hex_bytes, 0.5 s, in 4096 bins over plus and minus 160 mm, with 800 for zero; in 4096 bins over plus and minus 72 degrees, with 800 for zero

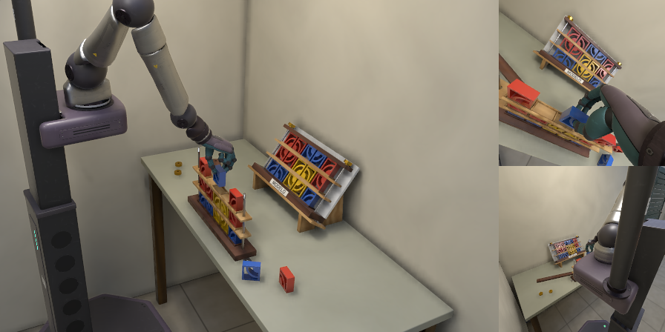R -66 740 1432, 4 100 1, 91 -4 42, 18, tips 15 29 124, 23 62 125, 6 62 125, -10 42 56, -22 42 51. Base. Camera 960, 2 45 89, 100 -4 0

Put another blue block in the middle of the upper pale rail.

80480781A8038007E6F6E800800800800800800800800800800800800800800800800800800
